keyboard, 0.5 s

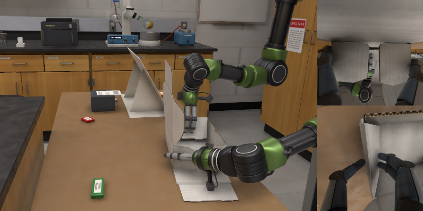R 119 414 1088, -4 98 -19, 9 -18 -98, 27, tips 0 -19 144, 12 26 146, -12 23 145. L 136 428 877, -9 40 91, -100 -6 -8, 126, tips 0 98 131, 12 -88 140, -12 -93 136. Base. Camera 464, 1 29 96, 100 -3 0

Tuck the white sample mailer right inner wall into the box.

R> f2 w3 i8 j1 x23 thumb 0 8 -2 index 0 -6 -1 middle 0 -5 -1
